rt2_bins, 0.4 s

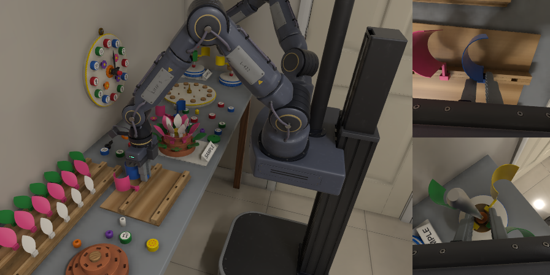R 407 -575 128, -28 -46 -84, -85 53 -1, 25. L 450 345 35, -5 -1 -100, -4 -100 1, 13. Base. Camera 51 1056 680, 24 -81 -53, -95 -31 4

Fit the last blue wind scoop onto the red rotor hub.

0 130 131 158 128 128 128 198 129 128 152 128 128 128 255 128 128 128
